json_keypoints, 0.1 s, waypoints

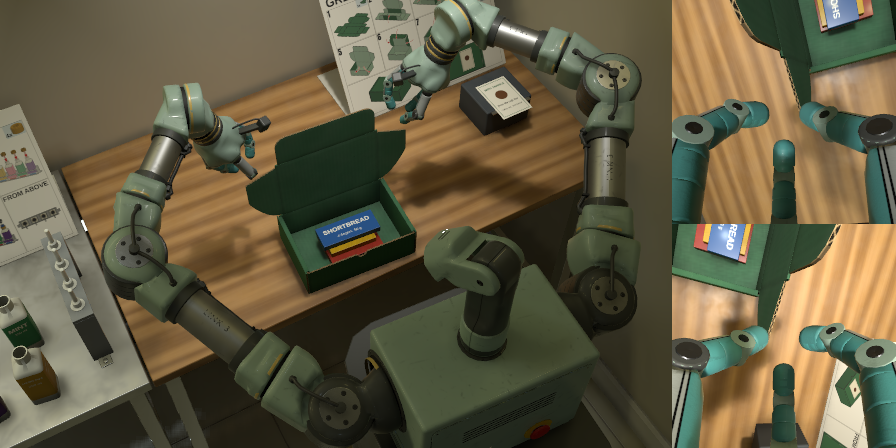R 601 -166 1054, 15 37 -91, 97 -24 6, 28, tips 0 -22 147, 19 11 147, -19 11 147. L 603 163 1053, 15 -37 -92, -97 -24 -6, 27, tips 0 22 147, 19 -11 147, -19 -11 146. Base. Camera -450 381 2262, 56 -21 -80, -40 -92 -4
{"right": {"points": [583.1, -210.9, 1163.4, 578.3, -160.2, 1052.1, 624.5, -171.6, 1055.2], "thumb": [0.0, -22.0, 146.8], "index": [18.9, 10.8, 146.5], "middle": [-19.0, 10.6, 146.8]}, "left": {"points": [585.9, 207.7, 1162.6, 580.5, 157.2, 1051.3, 626.5, 168.5, 1054.0], "thumb": [0.0, 22.0, 146.8], "index": [18.7, -10.5, 146.8], "middle": [-18.8, -10.8, 146.3]}, "base": [0.0, 0.0, 0.000]}

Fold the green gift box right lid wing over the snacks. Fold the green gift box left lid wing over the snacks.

{"right": {"points": [580.3, -204.6, 1132.8, 575.6, -154.1, 1021.4, 621.8, -166.0, 1024.3], "thumb": [0.0, -21.5, 146.8], "index": [19.2, 10.9, 147.1], "middle": [-19.3, 10.7, 146.9]}, "left": {"points": [584.0, 201.7, 1132.7, 578.5, 151.2, 1021.4, 624.5, 162.5, 1024.1], "thumb": [0.0, 22.1, 146.8], "index": [19.2, -10.9, 146.5], "middle": [-18.6, -10.7, 146.3]}, "base": [-0.1, -0.3, 0.001]}
